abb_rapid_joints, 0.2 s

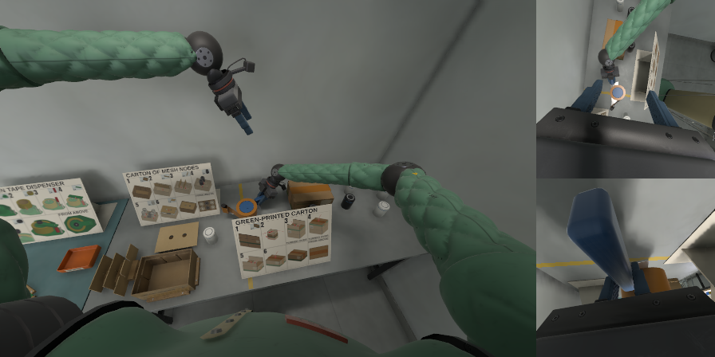R joints 67 19 -104 78 111 -51 -78, 714 111 861, -31 49 -81, -85 -53 0, 22. L joints 110 53 -102 123 107 -62 -12, 656 122 1371, 9 -42 -90, -98 -20 -1, 78. Torso joints 916. Base. Camera 143 14 1674, 67 5 -74, 9 -100 0
T_ROB_R: MoveAbsJ [67.3,19.4,-104.1,77.8,110.6,-50.5,-78.4], vmax, fine, tool0;
T_ROB_R: g_MoveTo 21.9;
T_ROB_L: MoveAbsJ [110.1,53.1,-101.8,122.8,106.7,-62.1,-11.8], vmax, fine, tool0;
T_ROB_L: g_MoveTo 77.6;
Set_torso [916.4];
Set_base [0.0,0.0,0.0];

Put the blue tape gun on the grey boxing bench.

T_ROB_R: MoveAbsJ [64.6,18.2,-103.7,73.8,111.3,-50.3,-81.9], vmax, fine, tool0;
T_ROB_R: g_MoveTo 0.0;
T_ROB_L: MoveAbsJ [110.0,52.6,-101.8,122.3,107.0,-62.4,-12.2], vmax, fine, tool0;
Set_base [-0.3,0.1,0.1];
